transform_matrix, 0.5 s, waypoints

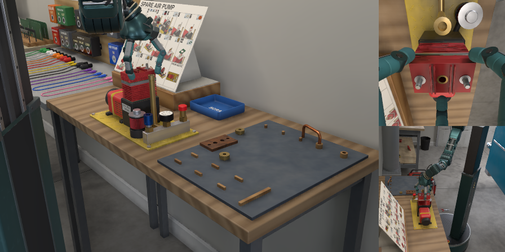R 73 525 169, -1 -1 -100, -99 -15 1, 89, tips 0 -49 152, 42 24 153, -53 31 153. Base. Camera 253 -648 468, -3 93 -38, 100 2 -3
matrix: 0.155 -0.988 -0.008 0.073 -0.988 -0.155 -0.008 0.525 0.007 0.009 -1.000 0.169; gripper: 0.089; thumb: 0.000 -0.049 0.152; index: 0.042 0.024 0.153; middle: -0.053 0.031 0.153
base: 0.000 0.000 0.000

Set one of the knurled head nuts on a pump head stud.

matrix: 0.156 -0.988 -0.007 0.073 -0.988 -0.156 -0.008 0.525 0.007 0.008 -1.000 0.211; thumb: 0.000 -0.049 0.153; index: 0.043 0.025 0.152
